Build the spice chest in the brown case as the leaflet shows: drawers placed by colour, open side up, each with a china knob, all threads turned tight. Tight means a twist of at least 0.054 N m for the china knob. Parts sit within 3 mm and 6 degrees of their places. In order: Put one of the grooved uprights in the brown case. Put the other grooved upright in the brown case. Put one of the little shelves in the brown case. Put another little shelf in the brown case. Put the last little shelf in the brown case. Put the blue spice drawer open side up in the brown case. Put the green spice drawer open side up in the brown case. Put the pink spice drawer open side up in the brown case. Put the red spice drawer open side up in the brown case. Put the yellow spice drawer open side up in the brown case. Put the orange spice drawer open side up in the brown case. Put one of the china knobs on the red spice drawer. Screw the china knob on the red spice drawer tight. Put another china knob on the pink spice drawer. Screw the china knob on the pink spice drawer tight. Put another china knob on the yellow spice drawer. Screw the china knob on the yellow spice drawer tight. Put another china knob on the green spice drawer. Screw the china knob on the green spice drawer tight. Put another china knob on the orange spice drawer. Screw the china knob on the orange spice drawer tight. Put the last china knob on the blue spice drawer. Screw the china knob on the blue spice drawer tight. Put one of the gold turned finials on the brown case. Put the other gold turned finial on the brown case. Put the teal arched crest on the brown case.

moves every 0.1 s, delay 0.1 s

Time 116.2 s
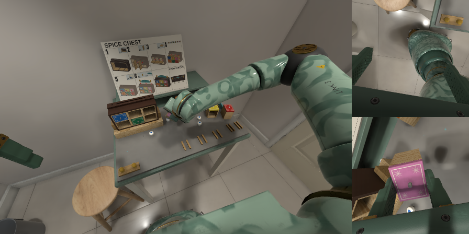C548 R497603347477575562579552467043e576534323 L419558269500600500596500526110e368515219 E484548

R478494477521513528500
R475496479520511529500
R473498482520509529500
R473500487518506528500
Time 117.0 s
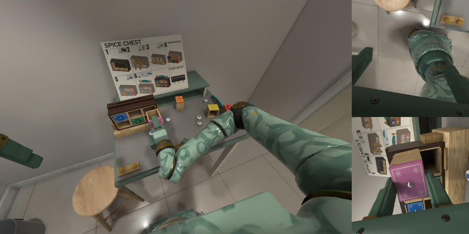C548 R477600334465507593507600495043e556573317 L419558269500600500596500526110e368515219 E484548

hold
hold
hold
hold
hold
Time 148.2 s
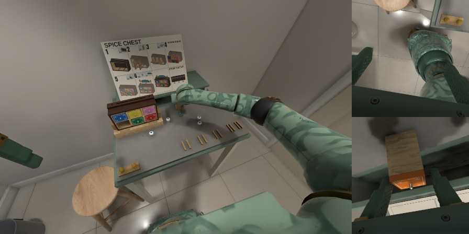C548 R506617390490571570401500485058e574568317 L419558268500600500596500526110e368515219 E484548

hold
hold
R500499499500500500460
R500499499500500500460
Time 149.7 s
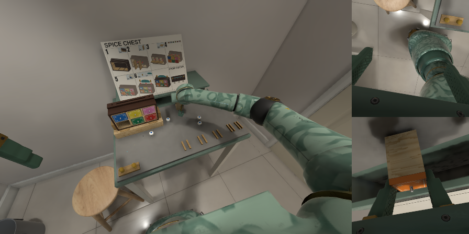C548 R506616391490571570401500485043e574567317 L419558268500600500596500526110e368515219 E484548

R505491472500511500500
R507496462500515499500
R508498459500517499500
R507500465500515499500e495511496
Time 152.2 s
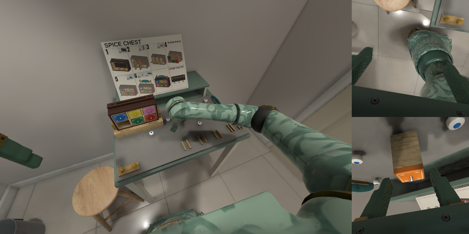C548 R509611363511571569401503513058e574574315 L419558269500600500596500526110e368515219 E484548

R499495496492483482500e497487506
R500498498491479479500e496487506
R499497499490477478500
R500498500489476478500
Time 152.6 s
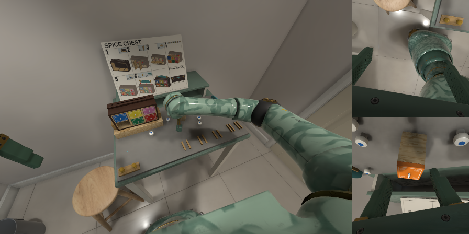C548 R508610361513576564405529485058e573569317 L419559269500600500596500526110e368515219 E484548

R499497501489476479500
R499497501489475480500
R499497501489474481500
R500498501489474481500
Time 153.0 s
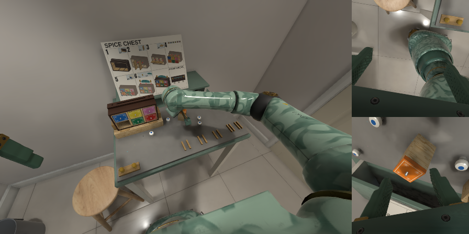C548 R508609362515581557430549448058e572564319 L419559269500600500596500526110e368515219 E484548

R499498501489474481500
R499499501489474482500
R499498501489473483500
R500499501489473483500
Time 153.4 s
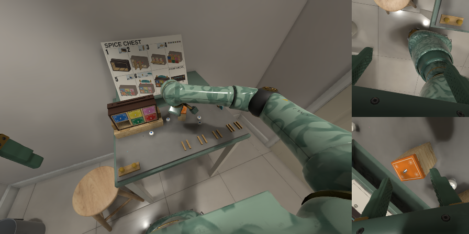C548 R508608362517585549471552420058e570561321 L419559269500600500596500526110e368515219 E484548

R500498502489473484500
R499498502488472485500
R499498502488472485500
R499499501488472486500
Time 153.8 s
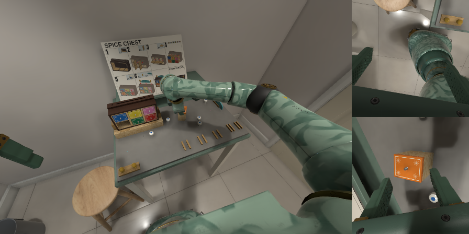C548 R507608363519589542518539410058e568558321 L419559269500600500596500526110e368515219 E484548

R500499501488471487500
R500498502488471487500
R499498502488470487500
R499499502488470488500
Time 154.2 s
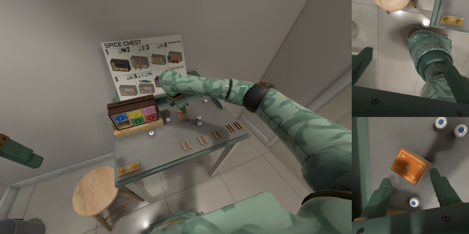C548 R507607364520592534560516421058e565557322 L419559269500600500596500526110e368515219 E484548

R500499501488470489500
R499499501488471490500
R499498502487471491500
R499498502487470491500
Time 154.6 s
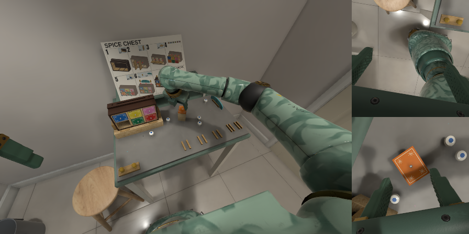C548 R507607365522594526589492454058e562557322 L419559269500600500596500526110e368515219 E484548

R500498501487469492500
R500499501487469493500
R500499502487470493500
R499499502487470494500
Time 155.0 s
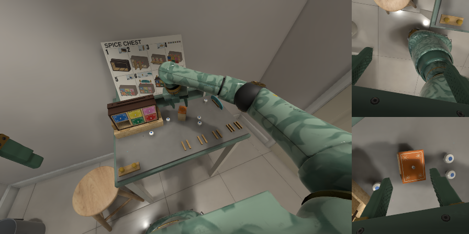C548 R506607366523596518597477501058e558557322 L419559269500600500596500526110e368515219 E484548

R499498502487469495500
R499498501487469496500
R499498502487469496500
R499499502487469497500
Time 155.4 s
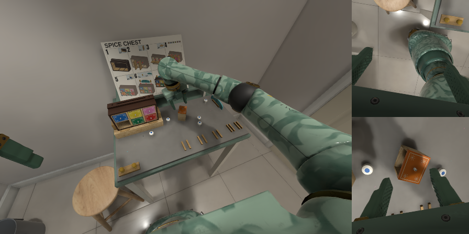C548 R506606367524597509584475548058e554557322 L419559269500600500596500526110e368515219 E484548

R499498502487469497500
R499498502487469498500
R499498502487469499500
R499499501487472499500
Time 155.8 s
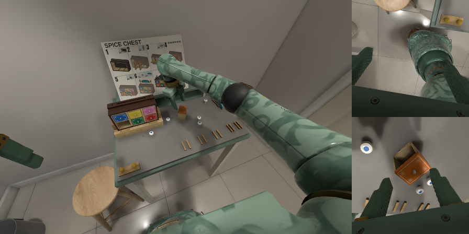C548 R505606368525597501552485584058e549557322 L419559269500600500596500526110e368515219 E484548

R500498501489475500512
R499498500492480500500
R500499500495486500500
R500499500497492500500
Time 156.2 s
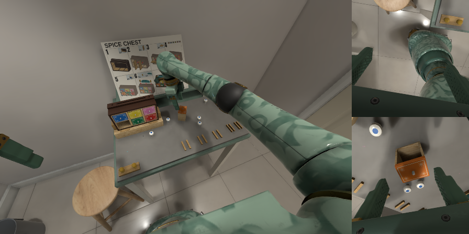C548 R505605368526597496521499598070e544557321 L419559269500600500596500526110e368515219 E484548

hold
hold
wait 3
R504511500501500501500
R507521500
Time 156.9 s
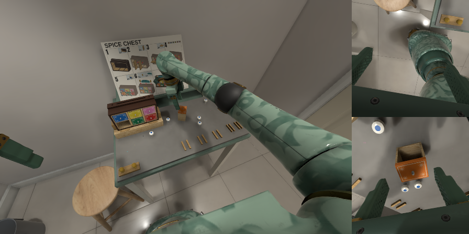C548 R505605368526596495517500599070e543557321 L419559269500600500596500526110e368515219 E484548

R508523500
R506520500
R505517499
R504515499
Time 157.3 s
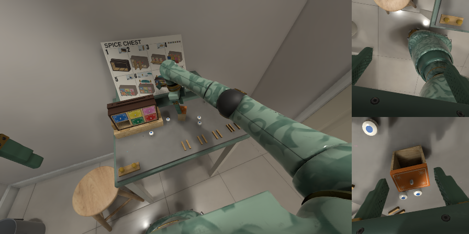C548 R508614368525597496517500599070e545562320 L419559269500600500596500526110e368515219 E484548

R503509499
hold
hold
hold
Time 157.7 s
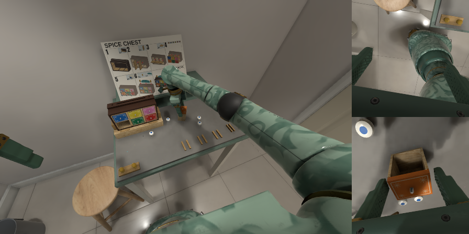C548 R509618368525597496517500599070e546564319 L419559269500600500596500526110e368515219 E484548

R500500500500500500460
R501500500500500500460
R500500500500500500460
R500500500500500500490
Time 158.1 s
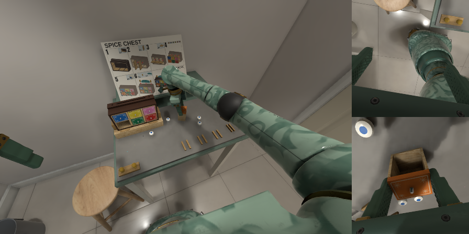C548 R509618368525597496517500599055e546564319 L419559269500600500596500526110e368515219 E484548

R500500500500500500490
R500500500500500500490
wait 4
R499488498503502501500
R497477494507504503500
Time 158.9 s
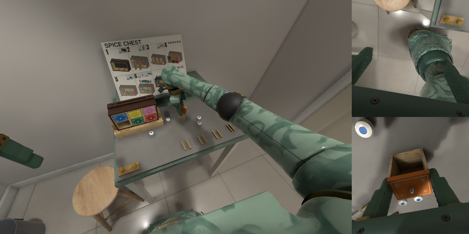C548 R509618369525597496517500599055e546564319 L419559269500600500596500526110e368515219 E484548

R493475484513507506500
R488478472518510508500
R481483462522513511500
R473488456524515514500
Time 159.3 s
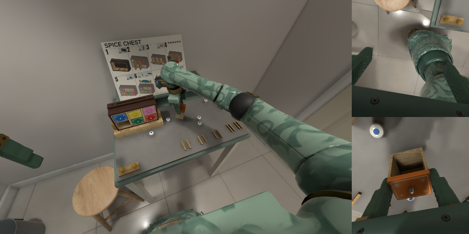C548 R507610364520598509524487596055e558565320 L419559269500600500596500526110e368515219 E484548

R467493456525516517500
R464497459524515520500e497519493
R461499462523514522500e487525490
R459501465523513523500e478527487
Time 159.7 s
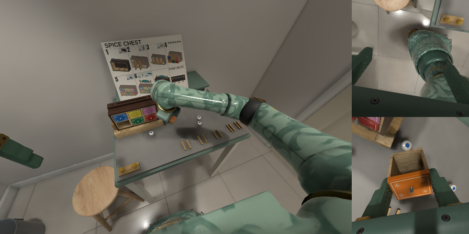C548 R493605344502590545553461576055e563570318 L419558269500600500596500526110e368515219 E484548

R456502469522512525500
R453503471522510527500
R449505474521509528500
R447506477519507528500
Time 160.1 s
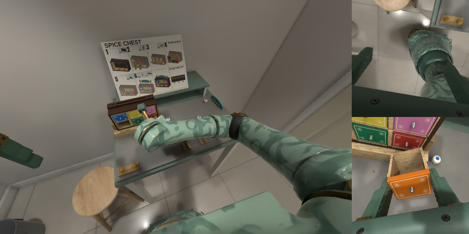C548 R474606331483567572579465551055e552582311 L419558269500600500596500526110e368515219 E484548

R446508482518505528500
R448508487516502526500
R457507494512501521500
R469506499507500516500e477496492
